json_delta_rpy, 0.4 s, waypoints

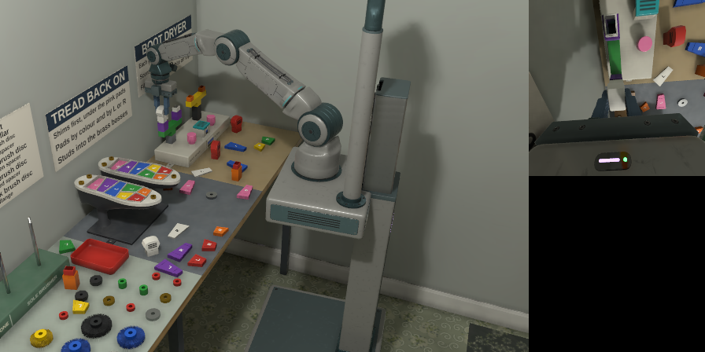R 701 -216 210, 1 1 -100, -100 8 0, 26. Base. Camera -201 1641 1174, 22 -82 -52, -96 -27 3

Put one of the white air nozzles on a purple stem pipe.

{"arm": {"position": {"x": 0.1, "y": 0.0, "z": -9.3}, "rotation": {"roll": 0.0, "pitch": 0.0, "yaw": -0.5}, "grip": 0.00}, "base": {"forward": -0.1, "left": 0.0, "turn_left": 0.0}}
